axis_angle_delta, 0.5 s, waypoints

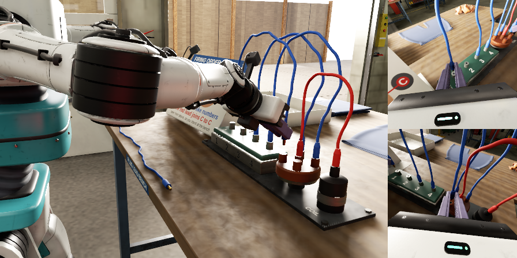R 621 -192 144, 75 37 -55, 44 -90 0, 13. L 623 132 139, 72 -41 -56, -49 -87 0, 13. Base. Camera 190 -866 380, 28 92 -28, 96 -30 0

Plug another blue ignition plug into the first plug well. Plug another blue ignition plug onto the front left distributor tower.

right position: 0.0 0.0 0.0; rotation: -0.15 -0.42 -0.90 0.1; gripper: 0.0
left position: 0.0 0.0 0.0; rotation: 0.97 0.24 0.08 0.2; gripper: 0.0
base: 0.0 0.0 0.0
